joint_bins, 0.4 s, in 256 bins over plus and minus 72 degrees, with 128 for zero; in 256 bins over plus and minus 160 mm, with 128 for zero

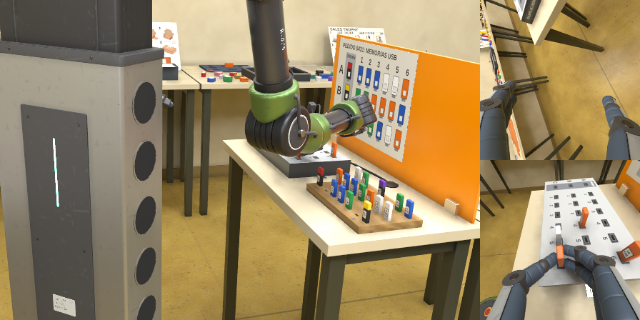R joints 17 8 84 60 -103 22, 586 -188 835, 60 48 -64, 64 -77 2, 3, tips 0 -9 144, 12 11 146, -12 10 145. L joints 0 -9 119 0 -104 0, 509 221 866, 72 0 -69, -69 0 -72, 126, tips 0 75 145, 12 -74 147, -12 -74 147. Torso joints 624. Base. Camera -800 -544 1263, 89 34 -31, 37 -93 5

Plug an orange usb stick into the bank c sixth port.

128 128 128 128 128 128 0 128 128 128 128 128 128 128 128 128 128 128 128 128 128 128 255 128 128 128 128 128 128 128 128 128 128 128 128 128
